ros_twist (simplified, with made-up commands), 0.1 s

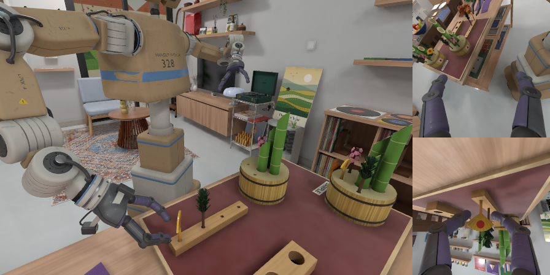R 342 -552 78, 64 38 -67, -50 87 1, 38, tips 0 -28 146, 0 27 146. L 332 140 287, 11 -75 -65, -93 15 -33, 126, tips 0 75 146, 0 -74 147. Base. Camera 525 -825 421, -30 87 -39, 95 33 2

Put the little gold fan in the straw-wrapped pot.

right_twist: {linear: {x: 0.004, y: 0.002, z: -0.007}, angular: {x: 0.00, y: 0.00, z: 0.00}}
right_gripper: {position: 0.038}
right_thumb: {thumb_x: 0.000, thumb_y: 0.000, thumb_z: 0.000}
right_index: {index_x: 0.000, index_y: 0.000, index_z: 0.000}
left_twist: {linear: {x: 0.000, y: 0.000, z: 0.000}, angular: {x: 0.00, y: 0.00, z: 0.00}}
left_gripper: {position: 0.126}
left_thumb: {thumb_x: 0.000, thumb_y: 0.000, thumb_z: 0.000}
left_index: {index_x: 0.000, index_y: 0.000, index_z: 0.000}
cmd_vel: {linear: {x: 0.000, y: 0.000}, angular: {z: 0.00}}
